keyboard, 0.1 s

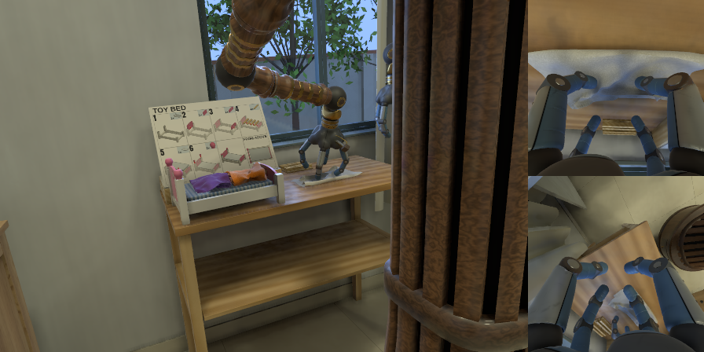R 477 235 1358, 0 100 0, -81 0 -59, 49, tips 0 -34 179, 34 0 178, 0 35 178, -34 0 178. L 194 348 1340, -15 94 31, -35 24 -91, 98, tips 0 59 179, 59 0 179, 0 -59 179, -59 0 178. Base. Camera 1144, -2 26 97, 100 8 0

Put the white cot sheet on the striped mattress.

L> f1
